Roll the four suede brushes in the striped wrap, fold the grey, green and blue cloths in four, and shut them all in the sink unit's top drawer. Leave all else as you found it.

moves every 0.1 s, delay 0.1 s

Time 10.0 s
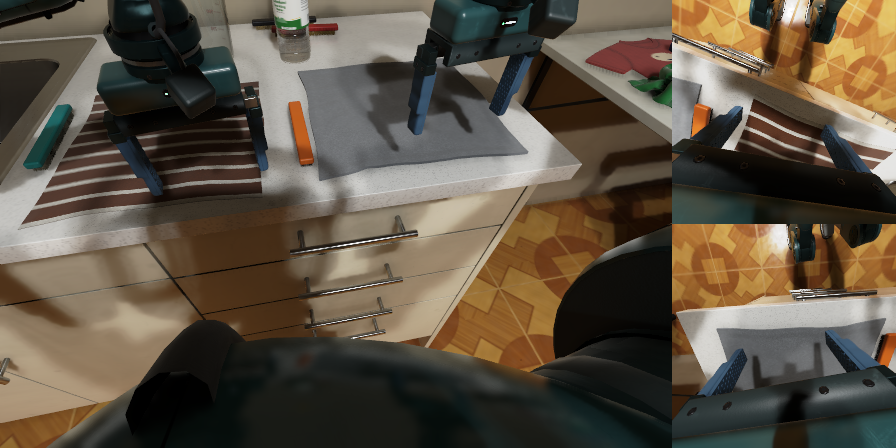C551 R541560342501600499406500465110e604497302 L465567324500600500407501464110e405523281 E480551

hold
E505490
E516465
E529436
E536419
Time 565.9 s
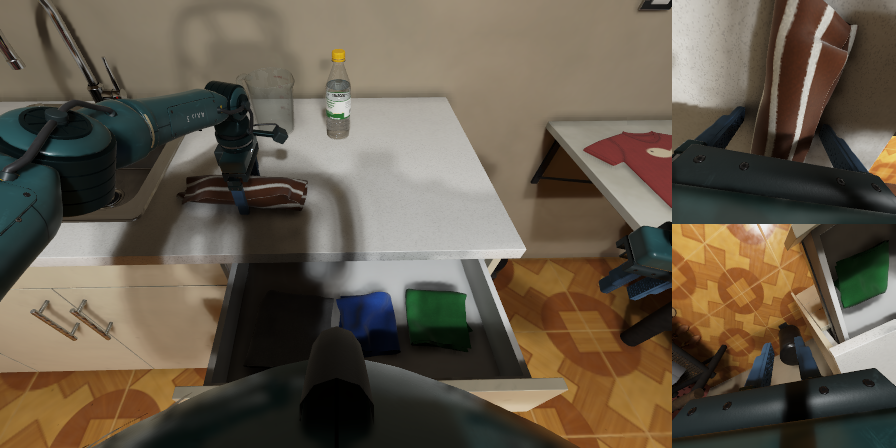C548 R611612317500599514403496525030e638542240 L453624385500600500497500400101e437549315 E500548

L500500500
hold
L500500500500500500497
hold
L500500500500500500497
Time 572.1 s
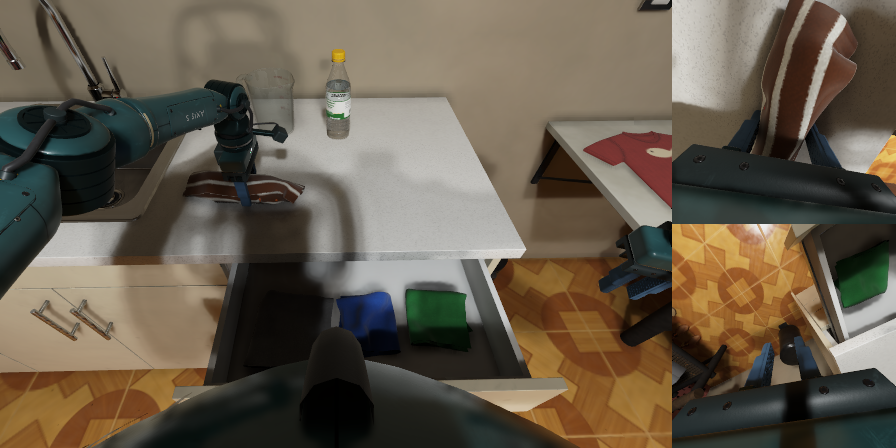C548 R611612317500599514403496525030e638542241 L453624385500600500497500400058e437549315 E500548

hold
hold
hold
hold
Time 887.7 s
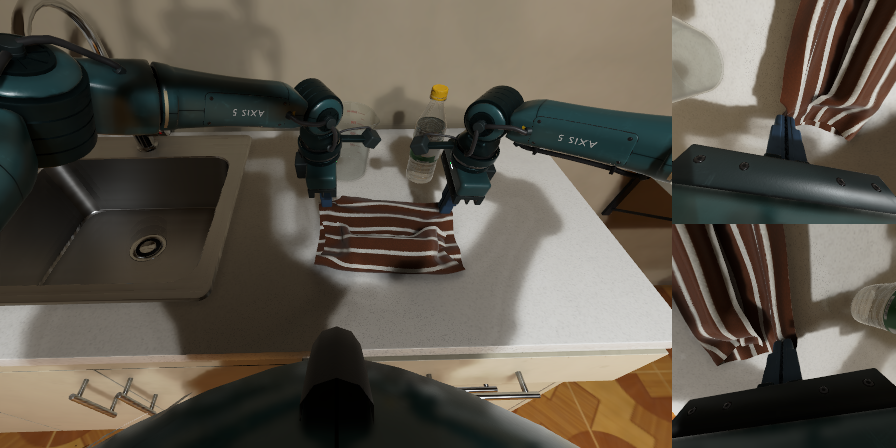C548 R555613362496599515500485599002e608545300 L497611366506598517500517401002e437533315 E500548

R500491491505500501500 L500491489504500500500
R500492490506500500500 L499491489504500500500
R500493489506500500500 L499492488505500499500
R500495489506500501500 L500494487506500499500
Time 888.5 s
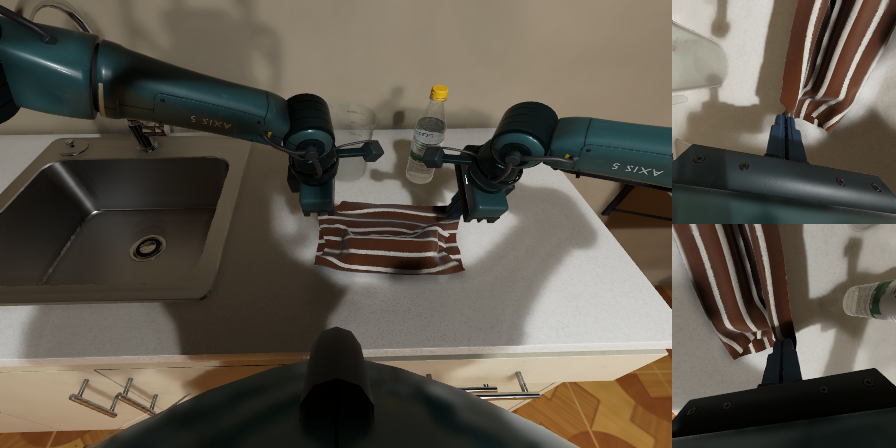C548 R555607352493593536499464593002e619542290 L498605355508593536500536407002e430523312 E500548

R501498488507500500500e510502488 L499498488507500500500
R501500490507500500500e509501489 L499500489507500500500
R500501491507500501500 L500502489507500500500
R500502490506500501500 L500503488506500500500
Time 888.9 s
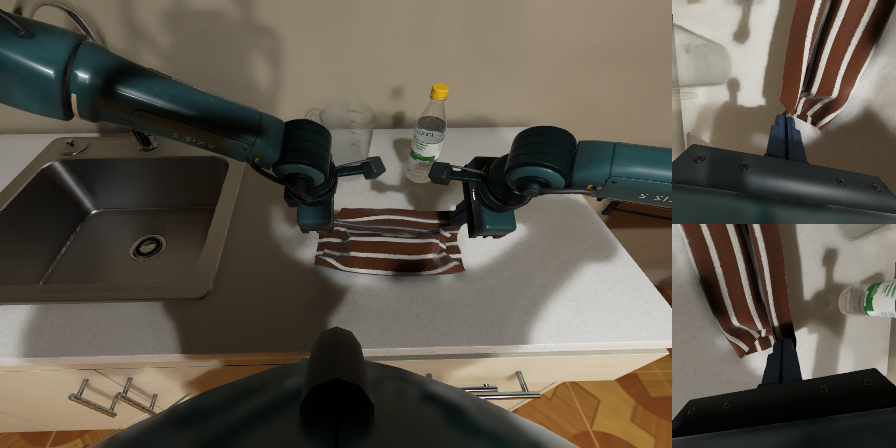C548 R555607348492589546500454589002e623543285 L497606349508589546500546411002e429521312 E500548

R500503490505499501500 L500505489506500500500
R499504492505499501500 L500505490505500500500e503500501
R500504493505500500500 L500505492504500500500e504500501
R500503495503500500500 L500504494503500500500e502501501
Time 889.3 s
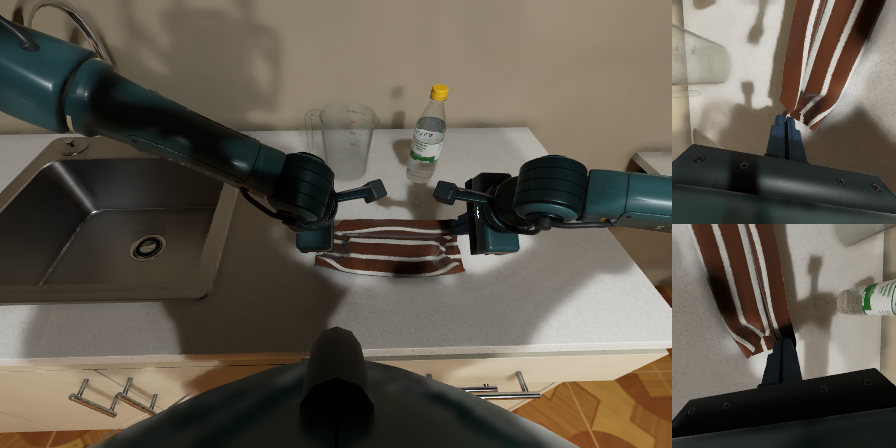C548 R555609345491585552500448586002e625545282 L497608346508585552501552414002e430521312 E500548

R500502497 L500503496502500500500
hold
R500500500
hold
R500500501501500500500
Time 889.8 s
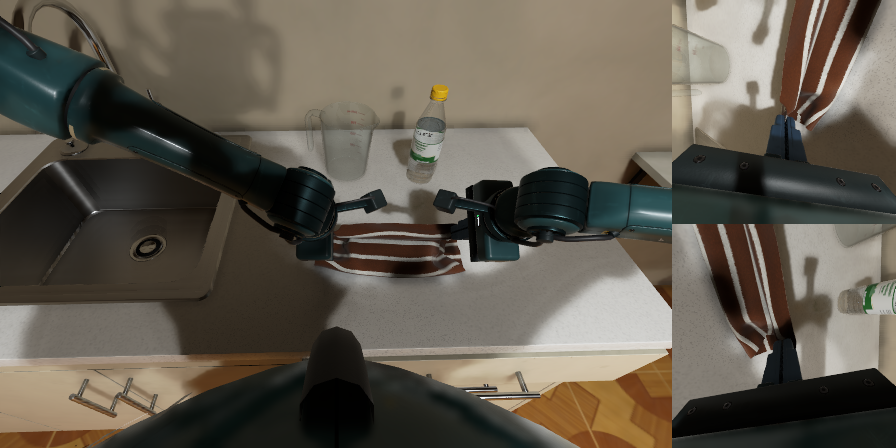C548 R555609344491585552500448585002e625546281 L497609345508584553501553415002e430522312 E500548

R500500500
hold
hold
hold
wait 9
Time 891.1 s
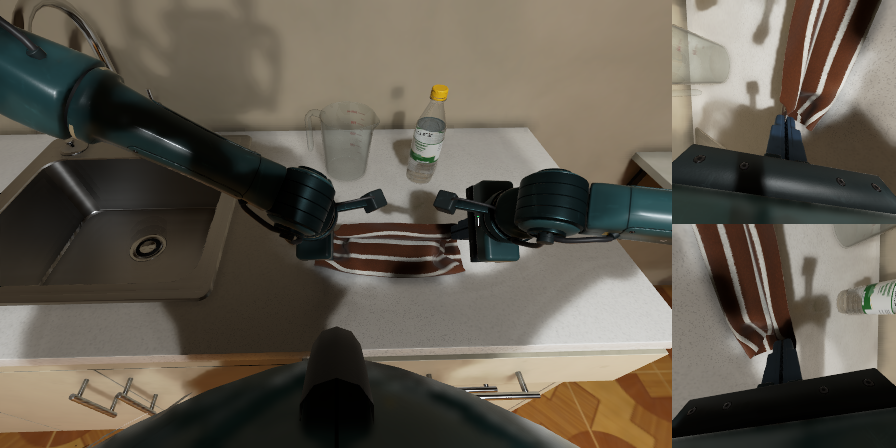C548 R555609344491584553500447585002e625546281 L497609345508584553501553415002e430522312 E500548

hold
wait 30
R500501499502500500500 L500501499502500500500
R501503498504500500500 L500503498505500500500
R501505497506500500500 L500505497507500500500
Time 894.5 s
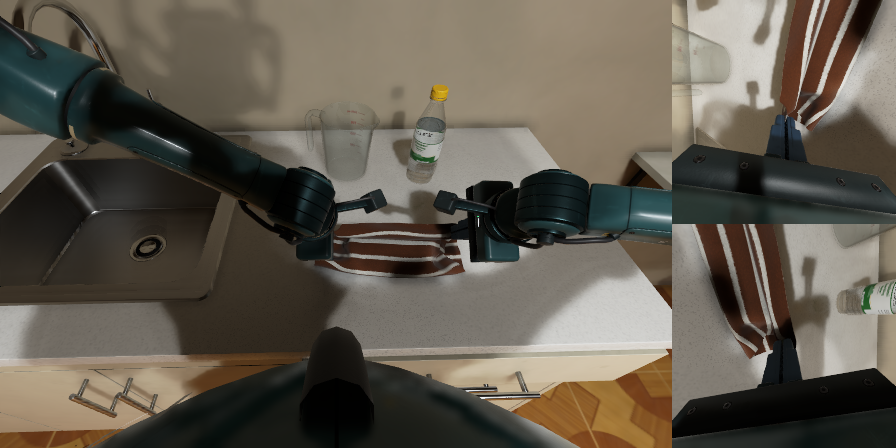C548 R555610343491583555500444583002e626546280 L497609344508582556501556417002e430523312 E500548

R500505497508500500500 L500506496507500500500
R500506496509500500500 L500507496508500500500
R499507496509500500500 L500507497509500500500
R497507496509499500500e502524489 L500508497509500500500
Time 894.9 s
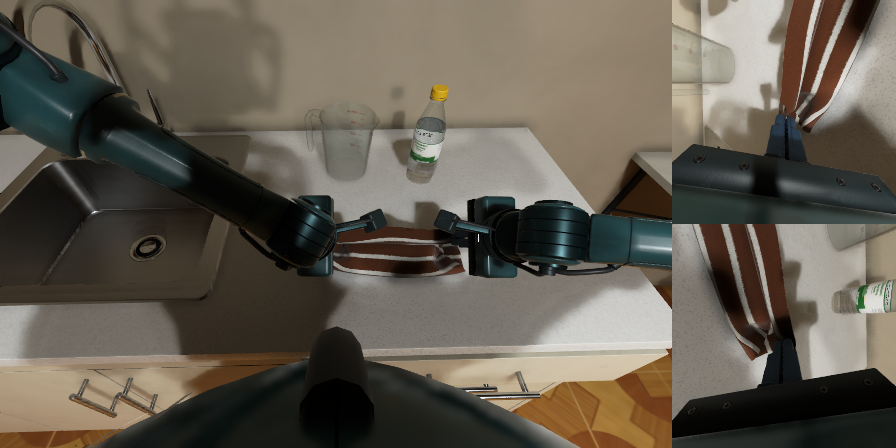C548 R555612342491575565500434575002e627550278 L497612343508575565500566425002e433527314 E500548

R500507497508500500510e503535481 L500507497509500500510
R503504499505501500505e502526484 L500504498506500500504
R502501500503500499507e500512492
R500499502 L500499501
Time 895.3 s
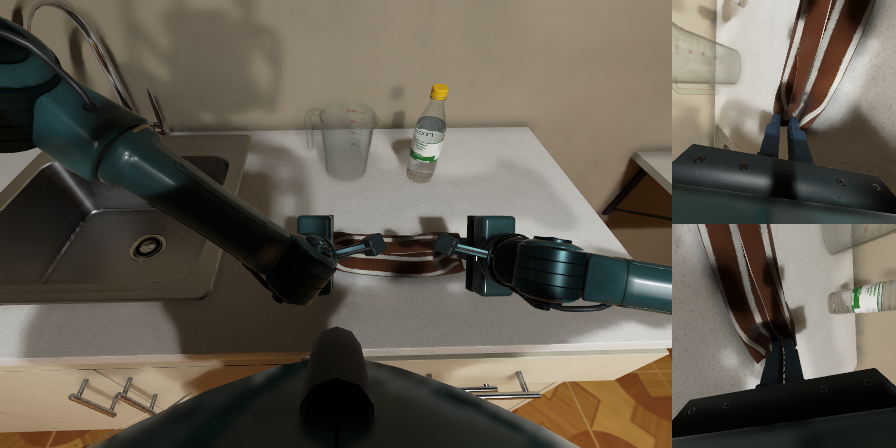C548 R555614341491570571500429570004e628560272 L497614342508569572500572431004e435530315 E500548

R500498502500500500512 L500498503500500500518
R500497503 L501497503
R500497503500500500510 L500497503500500500523
R500497503 L500497503
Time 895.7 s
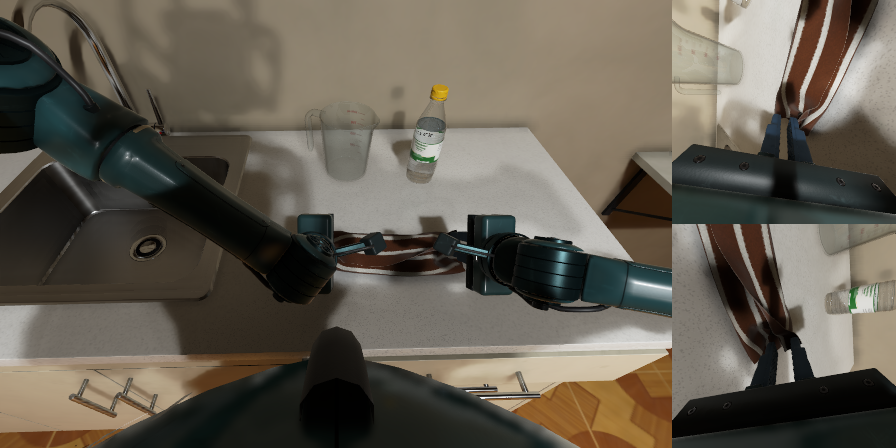C548 R555613342491569572500428570028e627560272 L497613343508569572500572431024e434530315 E500548

R500497503500500500506 L500497503500500500510
R500497502 L500497502
R500498502 L500498502
hold
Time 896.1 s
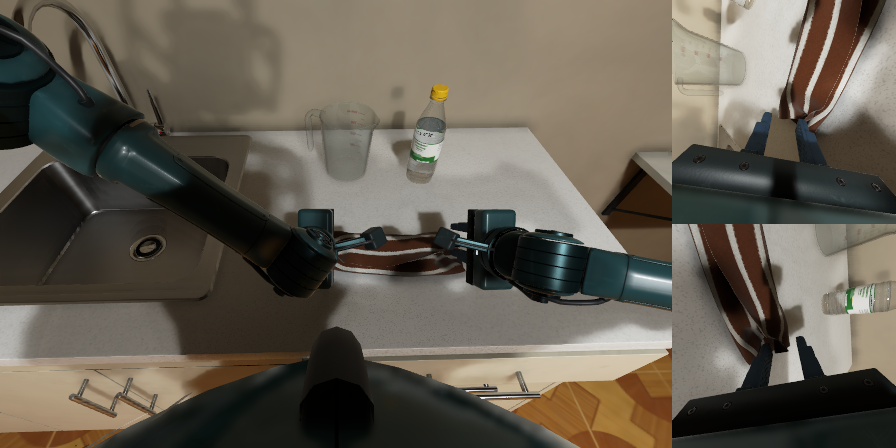C548 R555612343491569571500428570034e627560273 L497612344508569572500572431034e434529314 E500548

hold
hold
hold
hold
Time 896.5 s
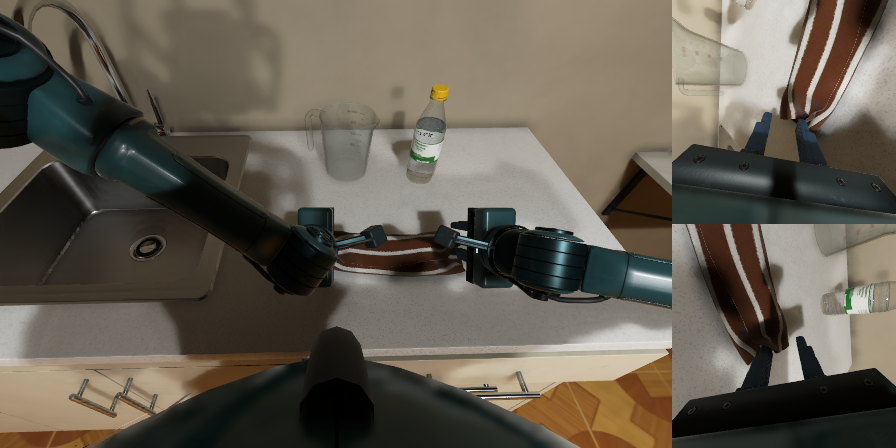C548 R555612343491569572500428570034e627560273 L497612344508569572500572431034e434529314 E500548

hold
hold
hold
hold
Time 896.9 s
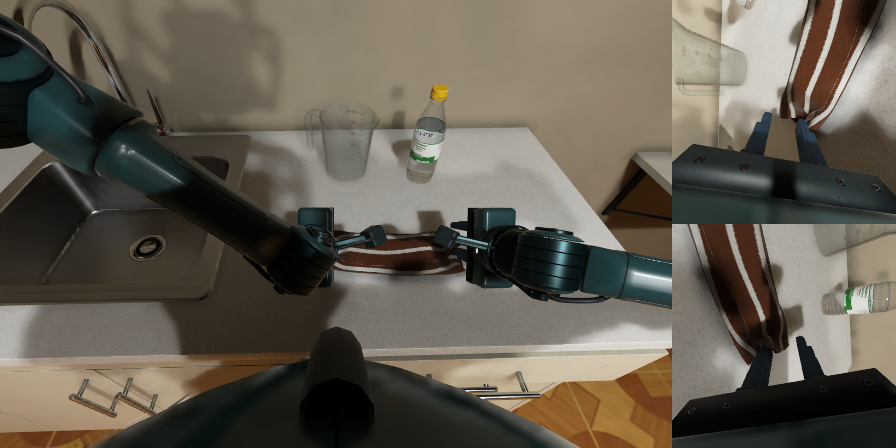C548 R555612343491569572500428570034e627560273 L497612344508569572500572431034e434529314 E500548

hold
hold
hold
hold
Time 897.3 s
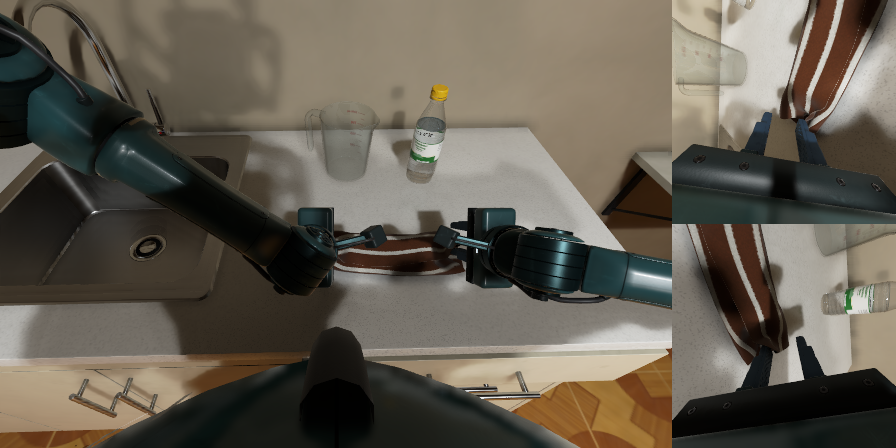C548 R555612343491569572500428570034e627560273 L497612344508569572500572431034e434529314 E500548

hold
hold
hold
hold
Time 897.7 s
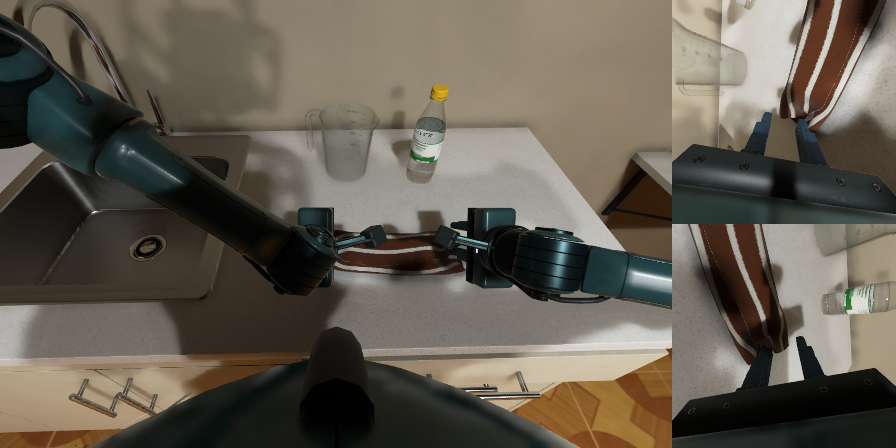C548 R555612343491569572500428570034e627560273 L497612344508569572500572431034e434529314 E500548

hold
hold
hold
hold
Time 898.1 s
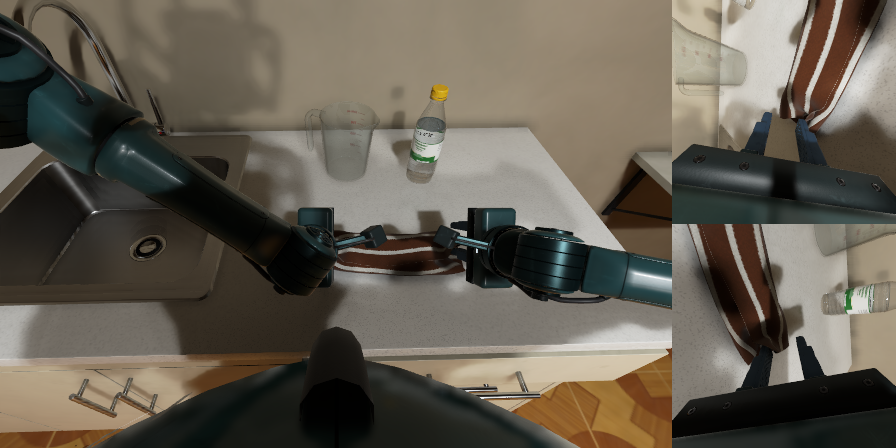C548 R555612343491569572500428570034e627560273 L497612344508569572500572431034e434529314 E500548

hold
hold
hold
hold
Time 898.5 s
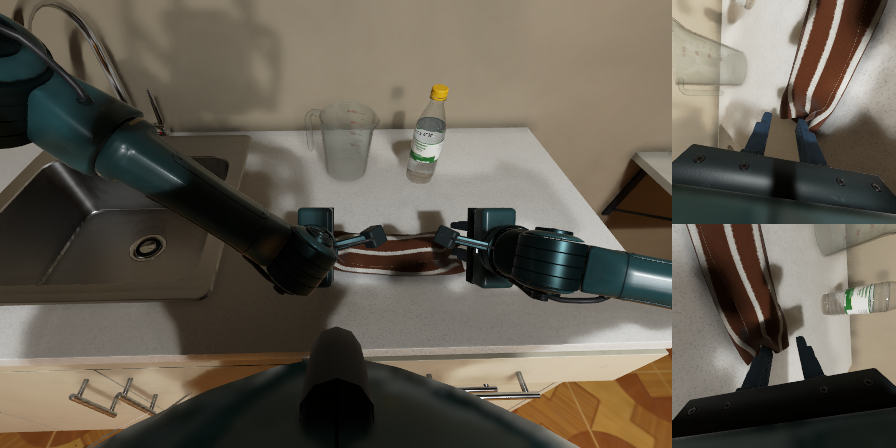C548 R555612343491569572500428570034e627560273 L497612344508569572500572431034e434529314 E500548

hold
hold
hold
hold
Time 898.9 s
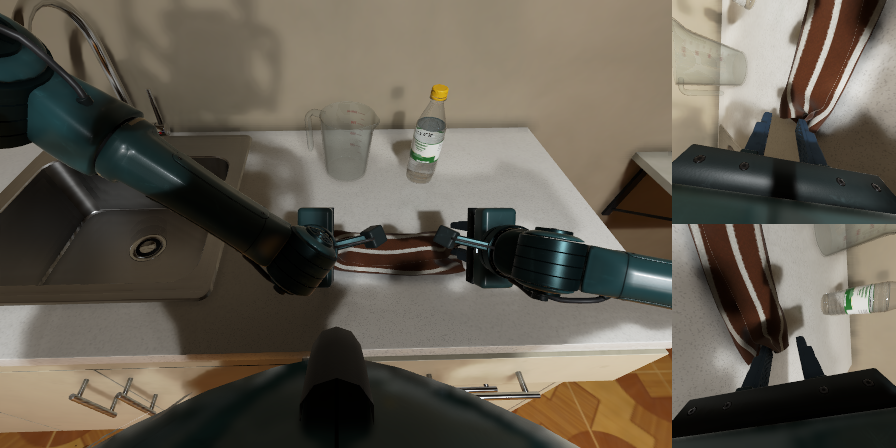C548 R555612343491569572500428570034e627560273 L497612344508569572500572431034e434529314 E500548

hold
hold
hold
hold
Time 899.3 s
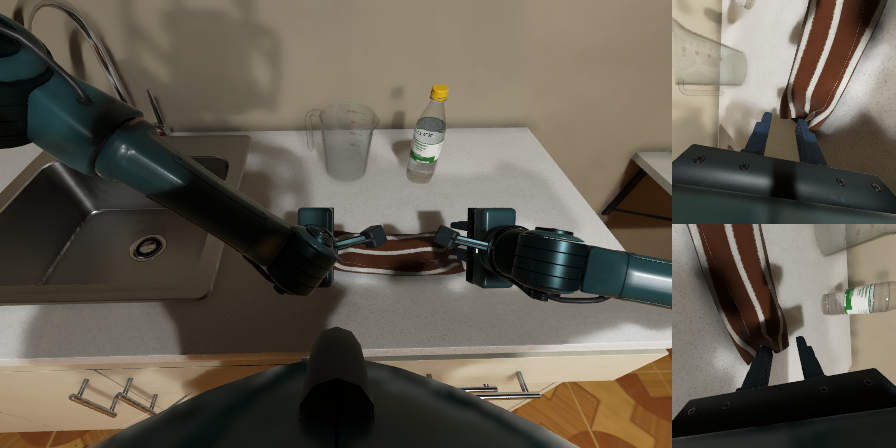C548 R555612343491569572500428570034e627560273 L497612344508569572500572431034e434529314 E500548

hold
hold
hold
hold
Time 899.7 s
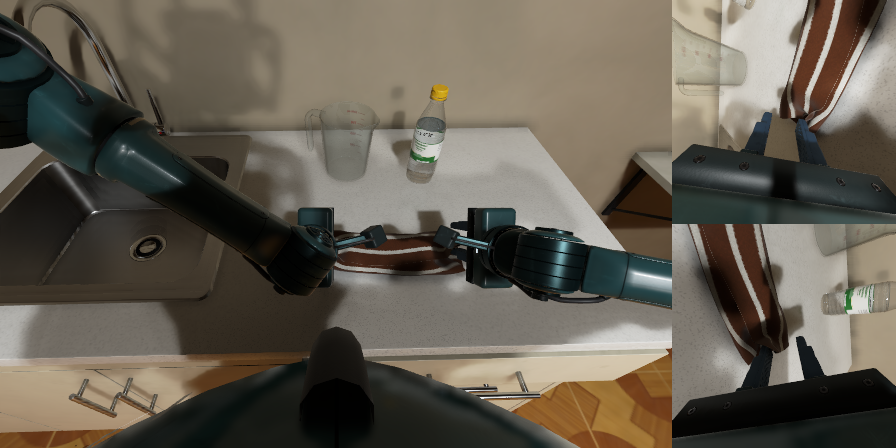C548 R555612343491569572500428570034e627560273 L497612344508569572500572431034e434529314 E500548

hold
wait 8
R500499497499500500500 L499499497499501500500
R500498494497500501500 L499498493498501500500
R501497492496500501500 L499497491498500499500e498494499
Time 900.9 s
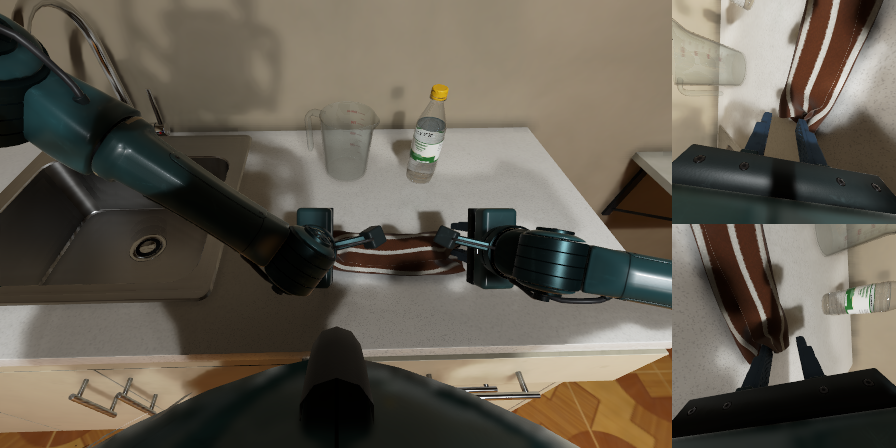C548 R555611342491571570500430571034e628559272 L497611343509570571500571430034e433528314 E500548

R502497490496499500500 L499497490497500499500
R502497489495499500500 L498497490496500500500
R502496489494499501500 L497496491496501500503
R503494490493499502500 L496495492494501499500
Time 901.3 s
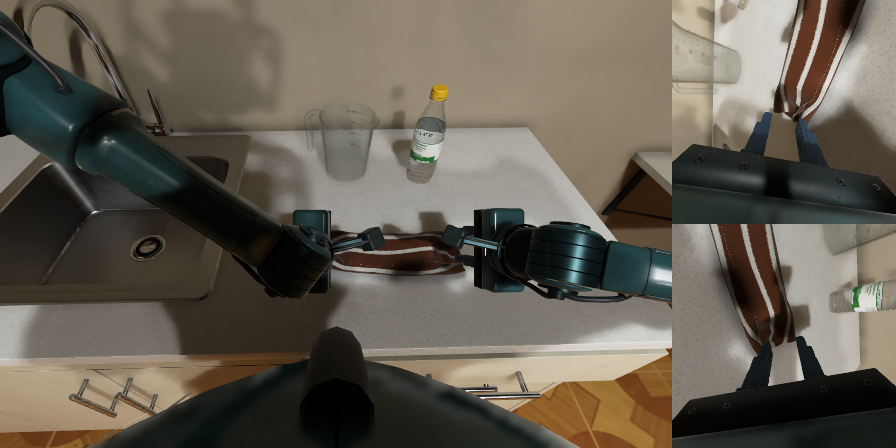C548 R556610337489577563500436577034e630557270 L496610338510574566500566425037e432525313 E500548

R505492490492499503500 L494493493491501498509
R508491489489498503500 L491490494488501498500
R510489489488497504500 L490489493485501499509
R512487490488497505500 L490488492484501498500
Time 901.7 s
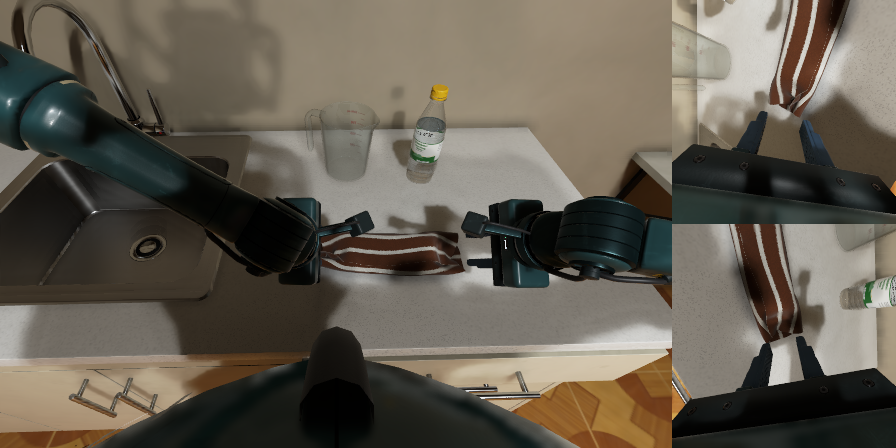C548 R560605332483585549500450587034e633551266 L492605335513585550500551414055e423519310 E500548

R512487490488497505500 L490487493485501498505e480482487
R509489492490498505500 L492489494487501498500e485486489
R507492494492499504500 L495492496490501498500e488492492
R504496497496499502500 L497495498495501499500
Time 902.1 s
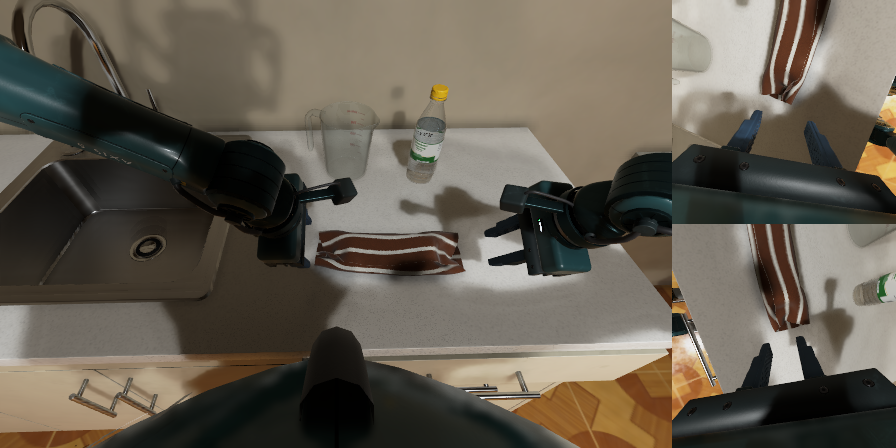C548 R564601329476590537500462592034e635546260 L490601333517592535501536407059e416513305 E500548

R501499499
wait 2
R500500500
hold
L500501500
L499501500
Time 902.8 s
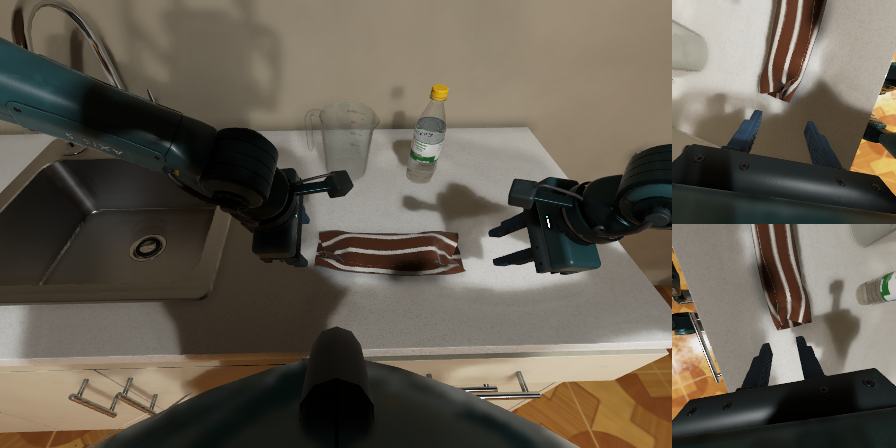C548 R564600329476590536500462593034e635546260 L489600332517592534500535406059e415513304 E500548

hold
hold
hold
B497498500
B489492500
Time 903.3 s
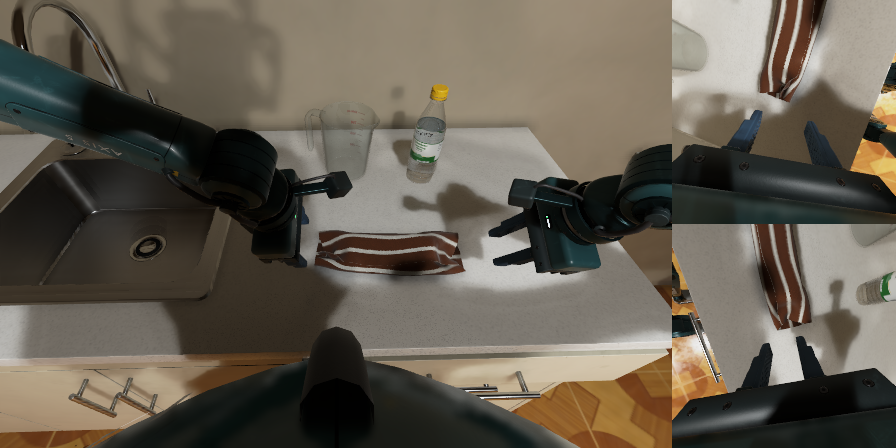C548 R564601329476590536500462593034e635546260 L489601332517592534500535406059e415513304 E500548

B477484500
B466477501
B459473501
B455470501
